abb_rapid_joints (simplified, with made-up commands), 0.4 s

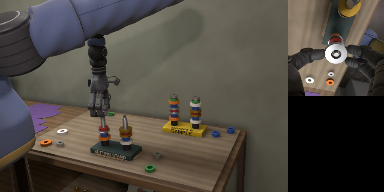R joints 111 39 -118 133 -69 4 -11, 551 -173 179, -3 0 -100, -98 -18 2, 44, tips 0 -35 159, 15 32 160, -15 31 160. Torso joints 785. Base. Camera -484 -818 612, 88 38 -29, 38 -92 -5
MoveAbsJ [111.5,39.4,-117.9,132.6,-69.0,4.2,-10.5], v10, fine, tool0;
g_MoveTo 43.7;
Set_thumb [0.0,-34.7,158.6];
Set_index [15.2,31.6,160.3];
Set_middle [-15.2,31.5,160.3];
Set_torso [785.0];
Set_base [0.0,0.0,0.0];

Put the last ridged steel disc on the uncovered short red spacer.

MoveAbsJ [107.5,38.7,-120.2,131.2,-67.0,-0.7,-11.7], v150, fine, tool0;
g_MoveTo 29.6;
Set_thumb [0.0,-31.7,157.6];
Set_index [15.2,28.7,159.3];
Set_middle [-15.2,28.5,159.3];
